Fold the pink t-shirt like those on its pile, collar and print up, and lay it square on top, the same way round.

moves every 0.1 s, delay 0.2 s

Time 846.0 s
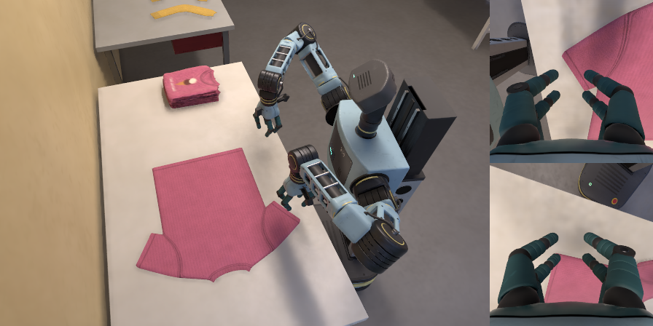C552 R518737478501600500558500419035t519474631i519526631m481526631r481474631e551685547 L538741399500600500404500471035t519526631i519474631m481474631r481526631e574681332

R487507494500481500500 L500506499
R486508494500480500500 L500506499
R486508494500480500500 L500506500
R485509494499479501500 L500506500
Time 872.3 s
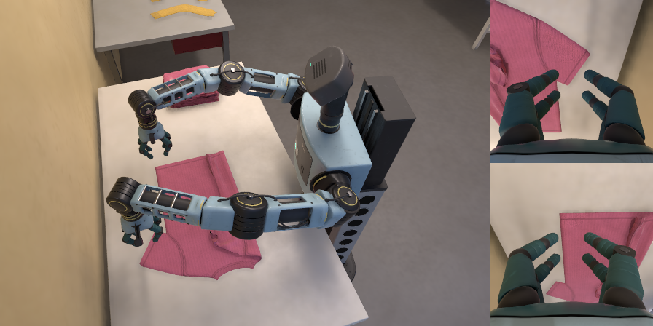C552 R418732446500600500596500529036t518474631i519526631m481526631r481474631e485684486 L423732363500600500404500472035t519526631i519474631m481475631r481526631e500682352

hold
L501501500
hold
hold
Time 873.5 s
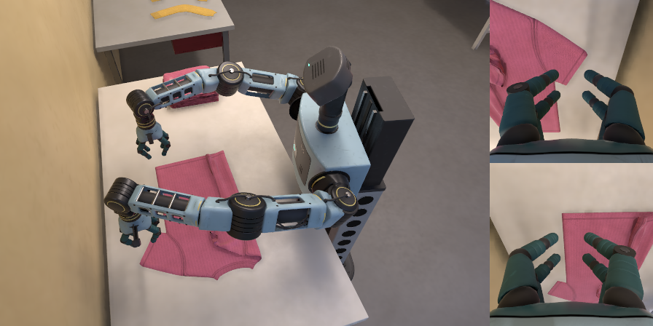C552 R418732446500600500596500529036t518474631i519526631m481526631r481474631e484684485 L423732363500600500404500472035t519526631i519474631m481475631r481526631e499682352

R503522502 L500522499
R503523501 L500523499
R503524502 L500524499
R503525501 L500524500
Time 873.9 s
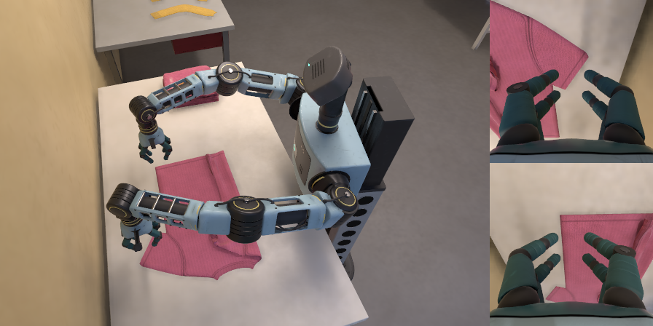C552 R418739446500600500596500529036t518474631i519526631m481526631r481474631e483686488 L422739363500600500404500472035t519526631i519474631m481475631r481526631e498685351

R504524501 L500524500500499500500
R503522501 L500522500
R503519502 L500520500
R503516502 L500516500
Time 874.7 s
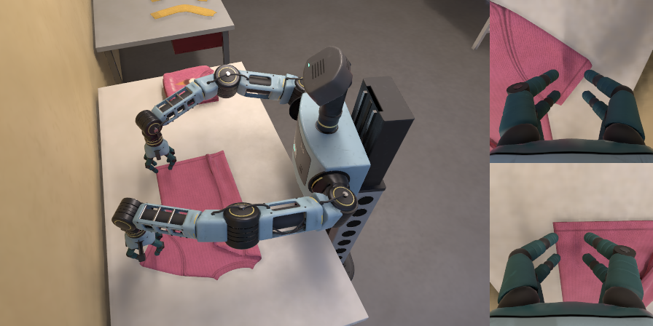C552 R419754447500600500596500529036t518474631i519526631m481526631r481474631e482691491 L421754362500600500404500471035t519526631i519474631m481475631r481526631e497692351

hold
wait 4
R502503501 L501502500
R502506501499500500500 L500505500
R501509501 L499509500
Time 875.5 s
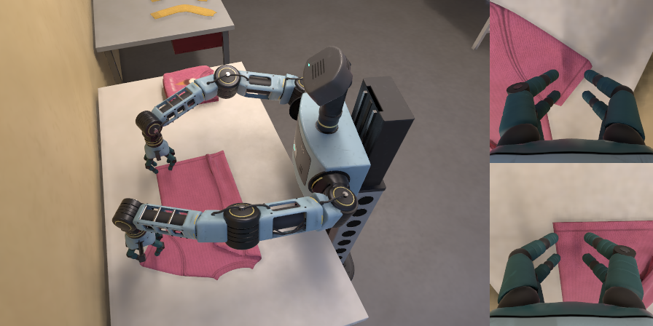C552 R419754447500600500596500529036t518474631i519526631m481526631r481474631e482692491 L421754362500600500404500471035t519526631i519474631m481475631r481526631e497692350

R501510501 L498511500
R501509501 L498510500
R501508501 L499508500
R502505501 L500505500
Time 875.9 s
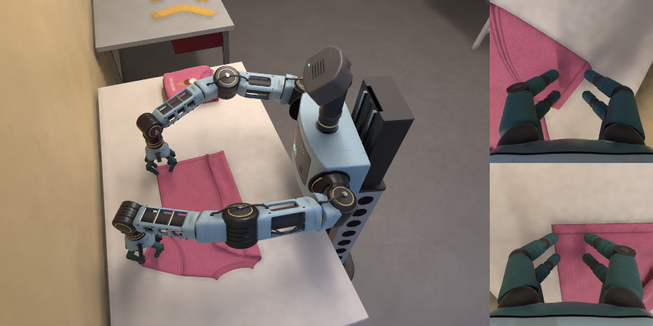C552 R419758447500600500596500529036t518474631i519526631m481526631r481474631e482693491 L420758362500600500404500471035t519526631i519474631m481475631r481526631e496694352

L501502500500500500500
hold
R501500500
hold
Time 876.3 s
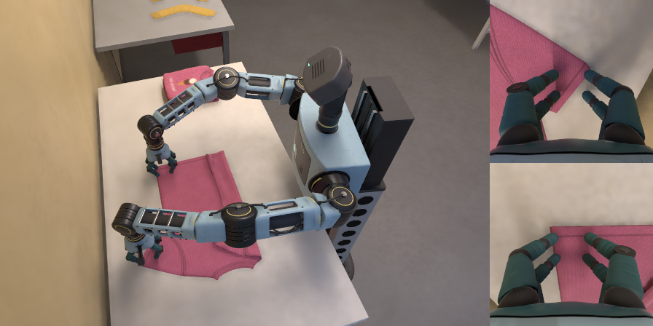C552 R419759447500600500596500529036t518474631i519526631m481526631r481474631e482694492 L419759362500600500404500471035t519526631i519474631m481475631r481526631e495696353

hold
hold
L502501501
R502501501 L503502501
R501502501 L503503500
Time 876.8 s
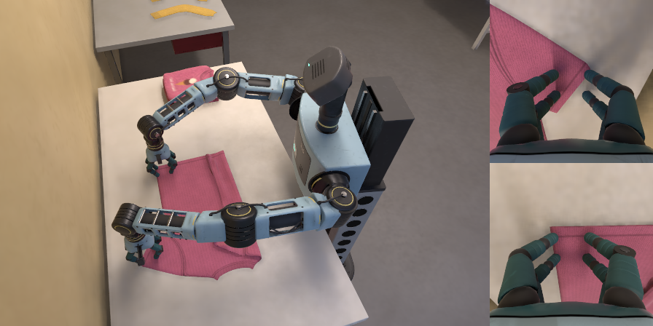C552 R419760447500600499596500529036t518474631i519526631m481526631r481474631e482694491 L419759362500600500404500471035t519526631i519474631m481475631r481526631e495696354

R501503501 L502503500
R501503500 L502502500
R502503500 L502502500
R502503500 L502503500
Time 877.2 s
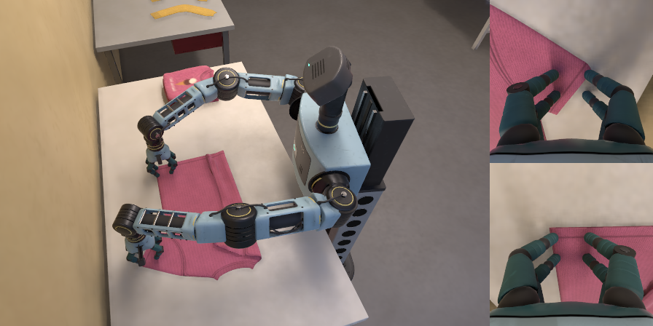C552 R419761447500600499596500529036t518474631i519526631m481526631r481474631e482695491 L419761362500600500404500471035t519526631i519474631m481475631r481526631e495696353

L502504500
R501503500 Lm500499500
hold
hold
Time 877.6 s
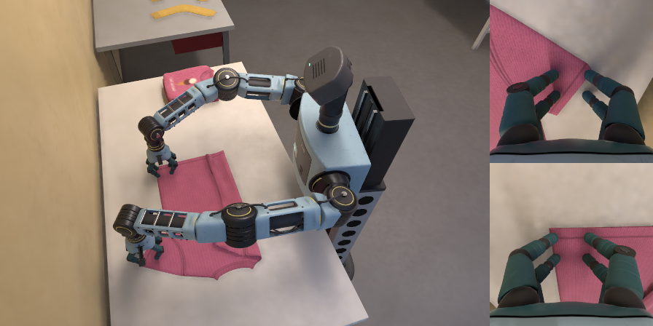C552 R420761447500600499596500529035t518474631i519525631m481525631r481474631e482695491 L419761362500600500404500471035t519526631i519475631m481475631r481526631e495697354

hold
Rm500501500 L502503500
R502503501t500501500m500499500r500501500 L503503501m500500501r500499500
R503503501t500505499i500493499m500493499r500507499 L504502501t500495499i500507499m500507499r500493499
R504502501t500510497i500486496m500485496r500515496 L504502501t500490497i500515496m500514496r500485496
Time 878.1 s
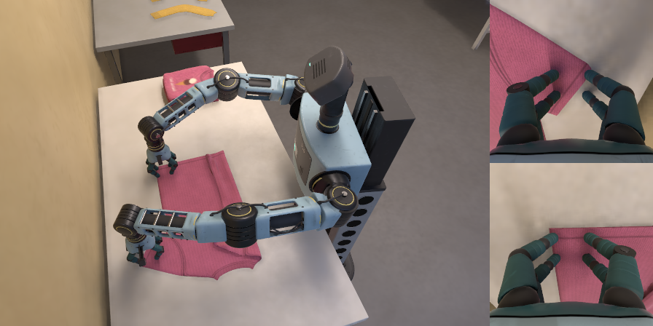C552 R420761447500600500596500529035t518474631i519525631m481525631r481474631e482695491 L419761362500600500404500471035t519526631i519475631m481475631r481526631e495697354

R503502501t500517494i500476491m500476491r500525490 L504503501t500483495i500525491m500524491r500475491
R503502501t500518493i500473488m500473488r500527488 L503502501t500481493i500527488m500527488r500473488
R503501501t500512496i500482492m500482492r500518492 L504500501t500487496i500518492m500518492r500482492
R504500502t500506500i500492498m500489497r500511497 L504500501t500494499i500507498m500510497r500490497
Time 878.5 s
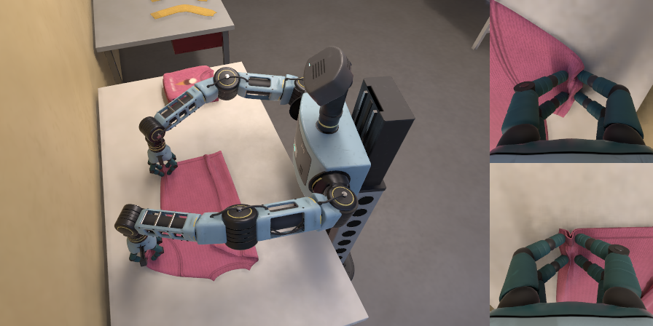C552 R420762447500600500596500529005t518487627i519508626m481509626r481491626e482695492 L420762362500600500404500471004t519513627i519492626m481491626r481508626e496696352

R504501502t500505500i500494499m500492498r500509498 L504501501t500496500i500504500m500507499r500494499
R504502501t500506498i500492497m500489496r500511496 L504501501r500493498
R503502501t500506498i500491497m500490496r500511496 L504502501t500496500r500494498
R503502501t500507498i500490496m500488495r500512495 L504502501t500495499i500506498m500508497r500491497
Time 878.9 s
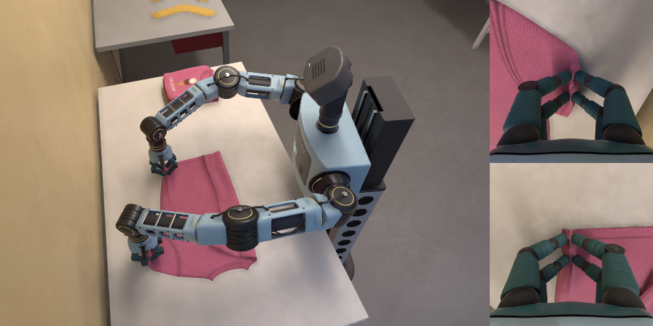C552 R421762448500600499596500529002t519489628i519507627m481508627r481491628e482694494 L421762362500600500404500471001t519511628i519494626m481492627r481508627e496695351

R504503501t500509497i500487494m500486493r500515493 L504503501t500492498i500510496m500511495r500488495
R504503501t500513495i500483491m500481490r500520490 L504503501t500490496i500513494m500515493r500485493
R504503501t500516492i500478487m500476486r500525486 L504503501t500487494i500517491m500519490r500481490
R503503502t500518491i500476485m500474484r500527484 L504503501t500484493i500521488m500523487r500477487
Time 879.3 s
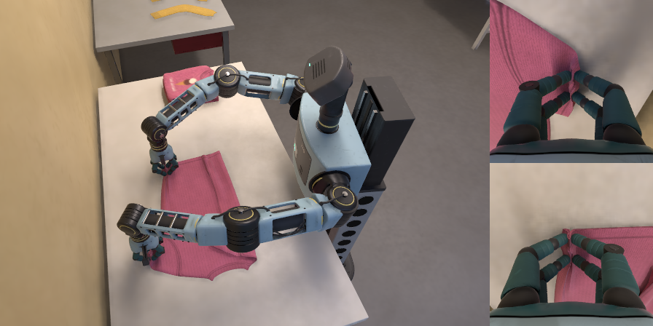C552 R422762448500600499596500529002t519489628i519507627m481508628r481491628e482694494 L422762363500600500404500471001t519510629i519494627m481492628r481508628e497695350

R503503502t500519490i500474483m500472482r500529481 L504503501t500481490i500526484m500528482r500472482
R503503501t500520490 L504503501t500480490i500526483m500529481r500471481
R503503501i500473483 Lt500480489i500526482
Rm500471481 Lr500471480
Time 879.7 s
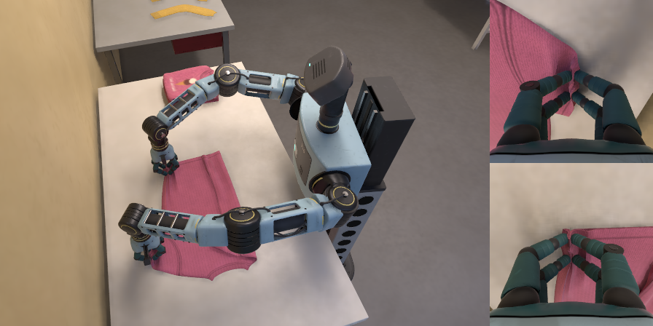C552 R423762448500600499596501529001t519489628i519506627m481508628r481491628e482694496 L423762363500600500404500471000t519510629i519494627m481492628r481508628e497694349

Rt500520489r500530481
Ri500473482 L502502501
hold
hold
L501503500
hold
hold
R501503500
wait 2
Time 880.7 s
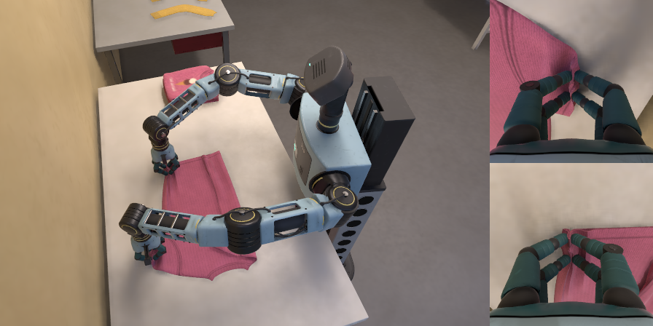C552 R423762448500600499596500529001t519489629i519506627m481508628r481491628e482693496 L423762363500600500404500471000t519510629i519494627m481493628r481508628e497694348

hold
L502502501
R502501500 L503499501
R502500501 L505495502
R503498501r500530480 L507490502
R503497501 L509487503
R504496501 L510485503
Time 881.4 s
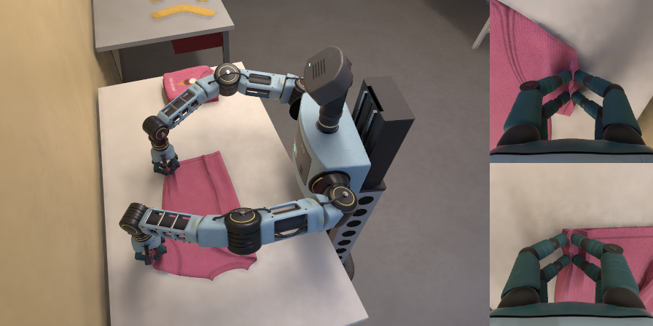C552 R423761448500600499596500529001t519489629i519506627m481508628r481491628e482693496 L423761363500600500404500471000t519510629i519494627m481493628r481508628e498693348

R504495501 L510485503
R504494501501499500500 L511485503
R504494501 L512485504
R505494501 L513484504
